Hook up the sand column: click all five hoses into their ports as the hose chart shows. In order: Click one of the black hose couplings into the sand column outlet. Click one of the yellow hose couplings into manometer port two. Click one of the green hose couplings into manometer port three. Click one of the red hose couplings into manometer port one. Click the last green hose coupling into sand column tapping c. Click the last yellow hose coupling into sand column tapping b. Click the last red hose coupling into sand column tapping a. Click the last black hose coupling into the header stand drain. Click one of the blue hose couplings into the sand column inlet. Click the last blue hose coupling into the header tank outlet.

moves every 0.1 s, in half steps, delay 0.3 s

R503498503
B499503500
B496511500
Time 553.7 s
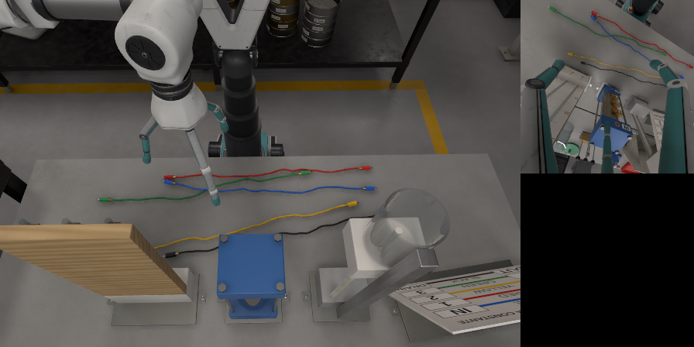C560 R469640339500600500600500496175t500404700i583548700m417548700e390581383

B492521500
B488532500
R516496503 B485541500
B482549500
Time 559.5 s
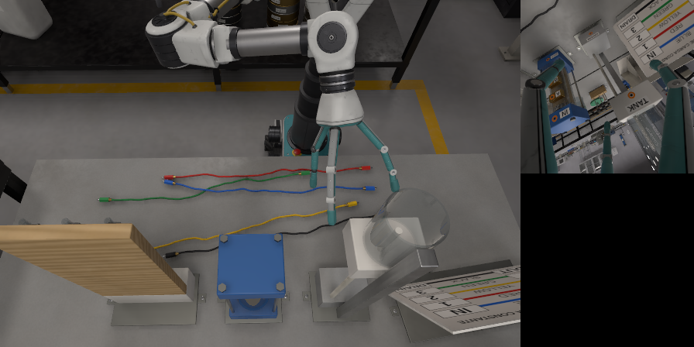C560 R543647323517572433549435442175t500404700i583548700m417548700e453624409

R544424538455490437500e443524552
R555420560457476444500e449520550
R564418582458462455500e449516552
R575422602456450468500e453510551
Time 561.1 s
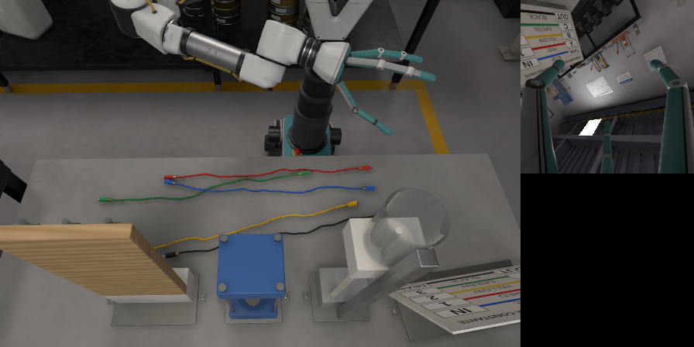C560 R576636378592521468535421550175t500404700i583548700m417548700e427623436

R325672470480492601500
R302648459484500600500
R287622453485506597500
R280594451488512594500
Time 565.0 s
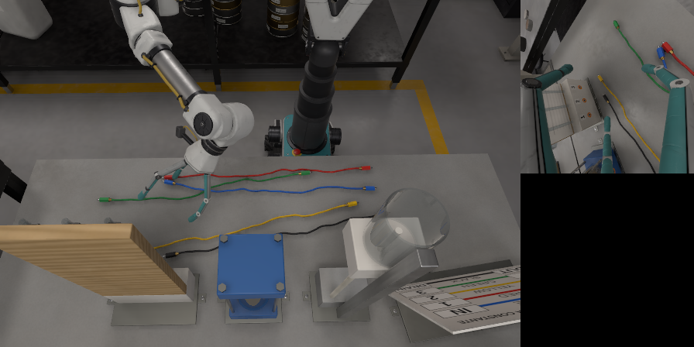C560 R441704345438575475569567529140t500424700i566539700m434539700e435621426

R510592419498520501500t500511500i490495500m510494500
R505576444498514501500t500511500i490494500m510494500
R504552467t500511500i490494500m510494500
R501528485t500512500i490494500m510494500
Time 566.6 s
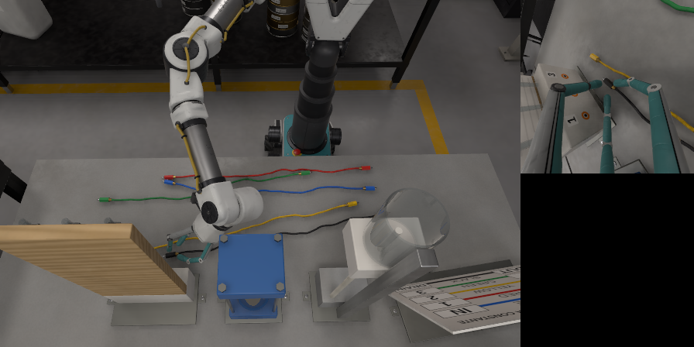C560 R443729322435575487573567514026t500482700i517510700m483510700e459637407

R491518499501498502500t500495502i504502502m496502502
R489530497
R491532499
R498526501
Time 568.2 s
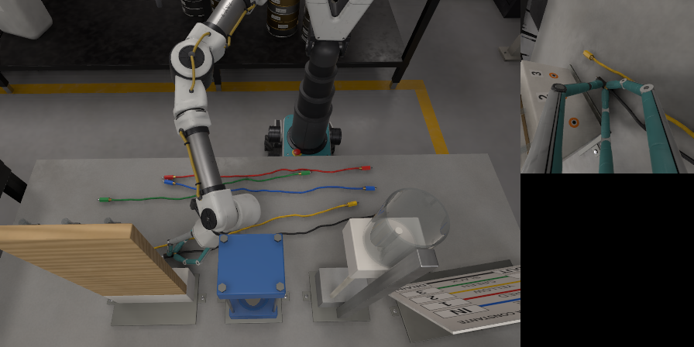C560 R441736321434574487573567515009t500483700i508500698m492500698e461641406

hold
hold
R503480501
R505462503498496501500
R523442507498484501500
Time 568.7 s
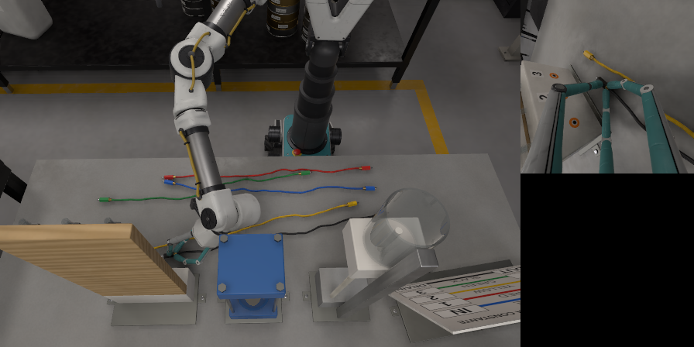C560 R441736321434574487573567515009t500483700i508501698m492501698e461641406

R544436513500470500500
R559440519500460500500e450452527
R565450519500456500500
R567460520500456500500
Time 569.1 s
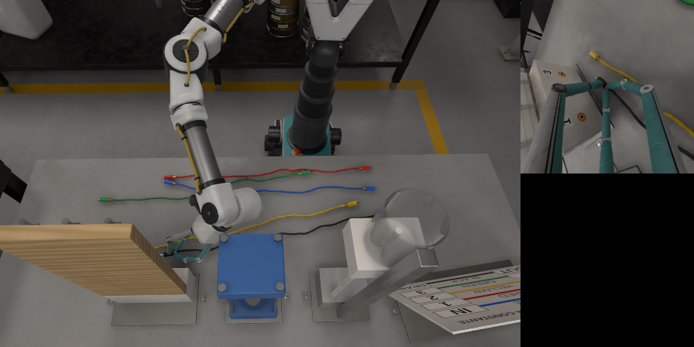C560 R444729322435574482571567520009t500483700i508502698m492502698e456636408

R567464520502454499500
R565466519502454499500
R564468517500454500500
R565472519500454500500
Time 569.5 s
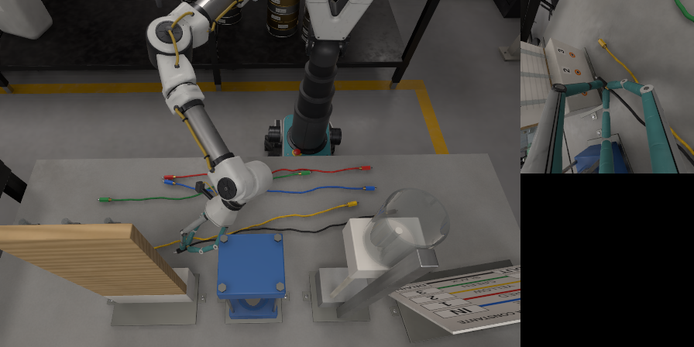C560 R454723323441574467565567535009t500483700i508502698m492502698e450630412

R564476517500454500500
R564482517500454500500e474482523
R564490517500454500500
R564496517500454500500
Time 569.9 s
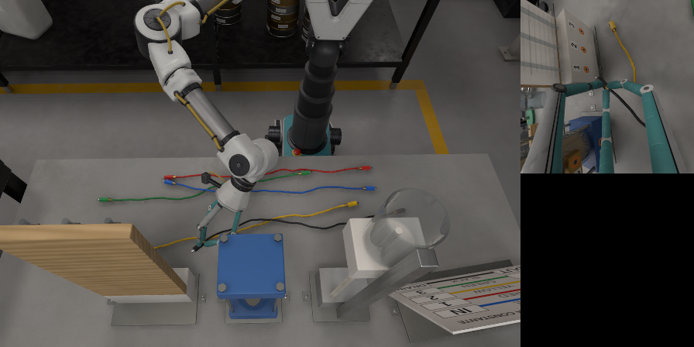C560 R465718325452574453553567552009t500483700i508502698m492502698e444626416

R564504517502454499500
R564508515500454500500
R563514513500454500500
R561520512500452500500
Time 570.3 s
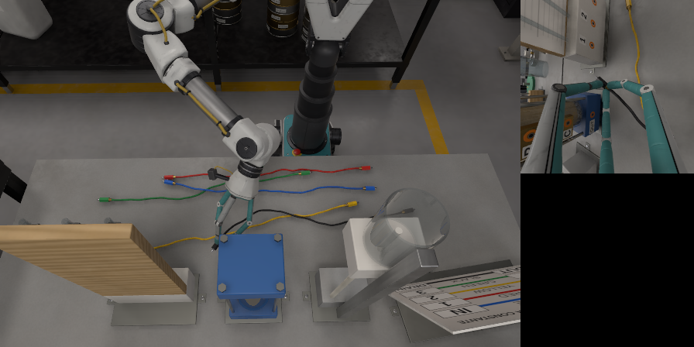C560 R476717327466574442538567564009t500483700i508502698m492501698e440624420

R559526506500452500500e489506512
R551532490500454500500e497504503
R542536474499456498500
R530530469499464498500
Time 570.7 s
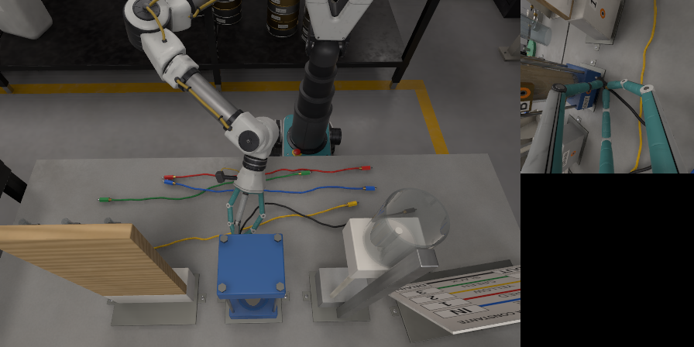C560 R488720328482574435519567572009t500483700i508502698m492501698e438624423

R519520475499474498500
R510508486
R506504492500492500500
hold
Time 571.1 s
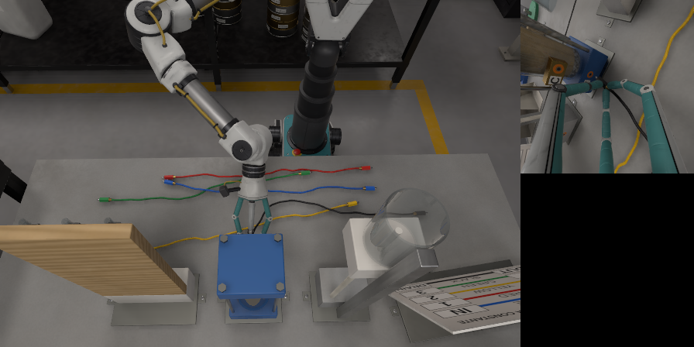C560 R495726323499574433501567574009t500483700i508502699m492501698e438626422

hold
hold
hold
hold
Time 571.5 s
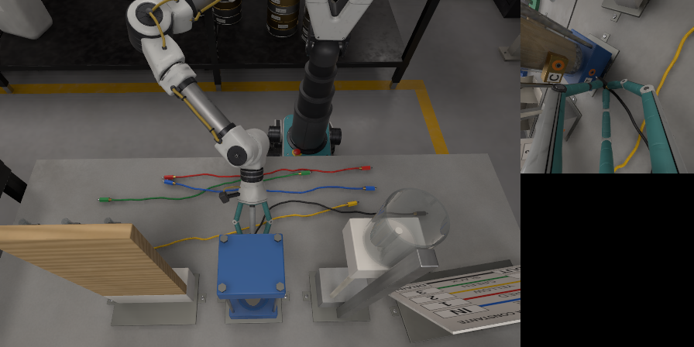C560 R496727322502574433498567574009t500483700i508502699m492501698e438626422

R502496493
R501494485503500501500
R502494480
R502494479
R501498483502500499500
R505502488
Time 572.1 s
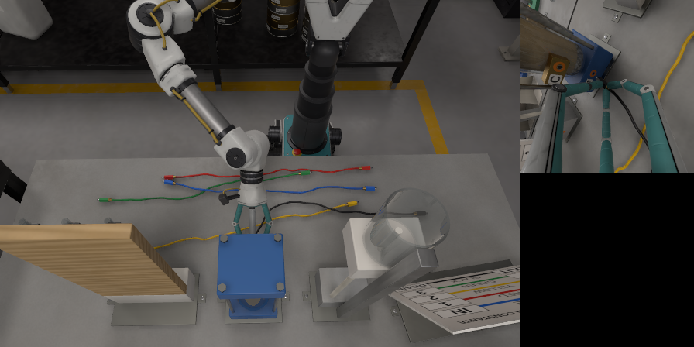C560 R496727320501575434498566575009t500483700i508502699m492501698e439626421

R506506492
R506506494
R504504494
R504502492
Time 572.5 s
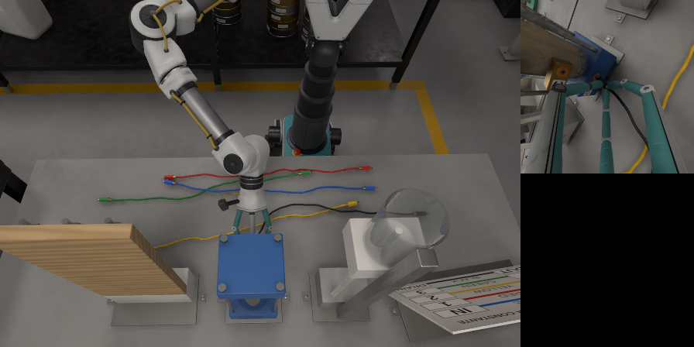C560 R496727317502576435498565576009t500483700i508502699m492501698e441626419

R503494489
R499484484
R498480482e506488494
R498482482
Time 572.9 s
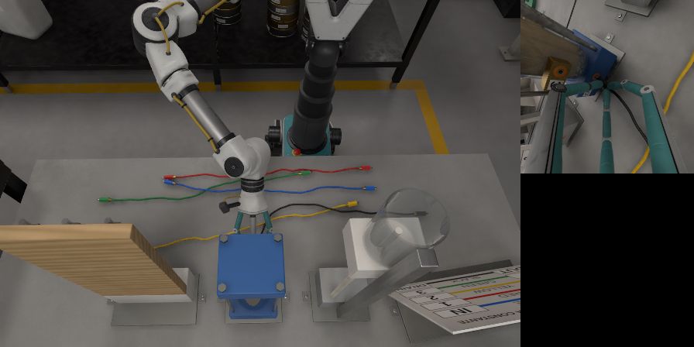C560 R497728316502576435498565576009t500483700i507503699m493503699e442626418

R501486483
hold
Ri486491494m515491494
hold
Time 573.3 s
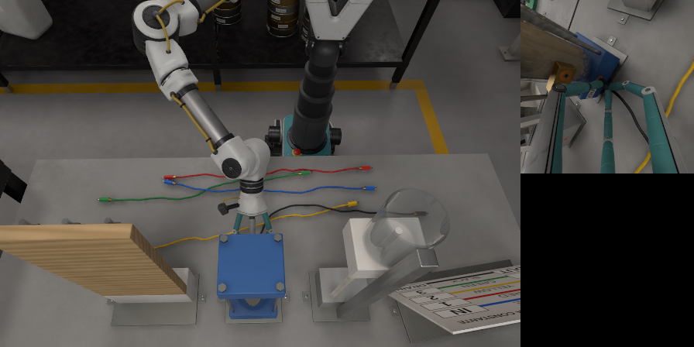C560 R496726315502576435498565576013t500483700i507508699m493508699e443625418

hold
R501494489i485490494
R500492485
R500488481
R501486477
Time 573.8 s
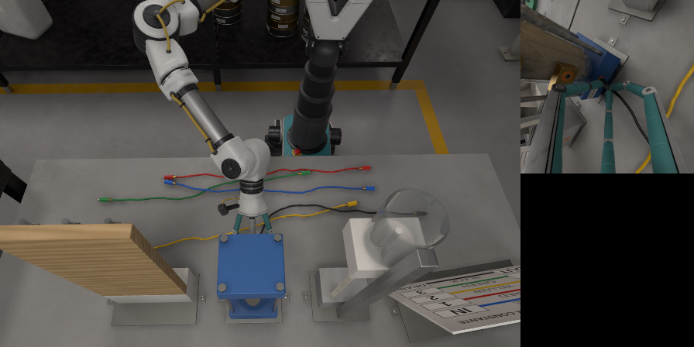C560 R496726315502576435498565576013t500483700i507509699m493508699e443625417

R502484472
R502484472
hold
R502490479
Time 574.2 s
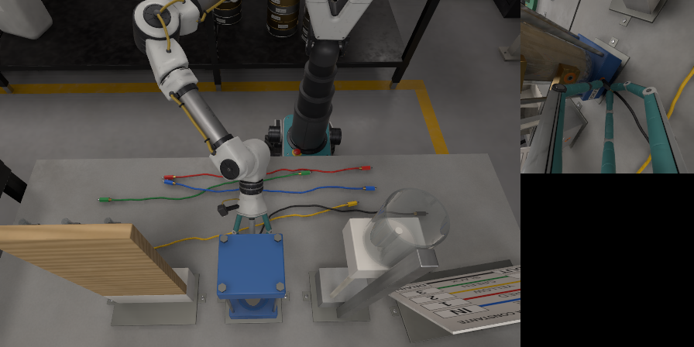C560 R496725313502576435498565576015t500483700i508510699m493510699e443624417

R502494480
R501498483
R500502494
R500506506
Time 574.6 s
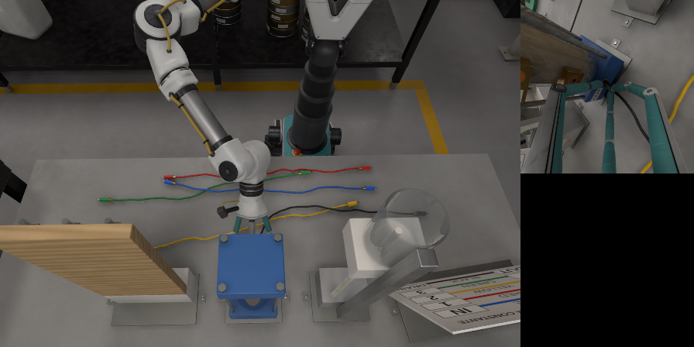C560 R496725312502577436498564577018t500483700i507513700m492513700e444624416

R500508515
R500510519i485490494m516490494
R501506516
hold
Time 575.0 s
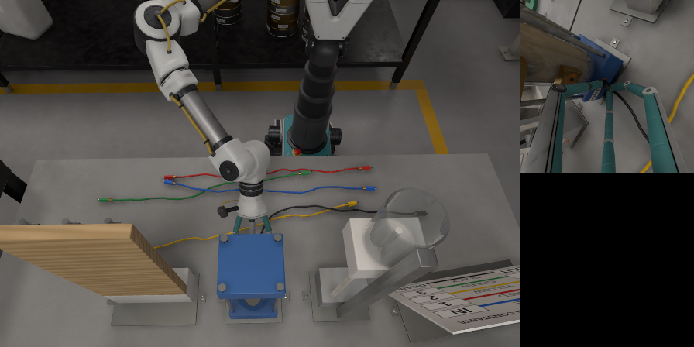C560 R496726313502576435498565576012t500483700i507507699m492507699e443625417

R501500510
hold
hold
R502498506
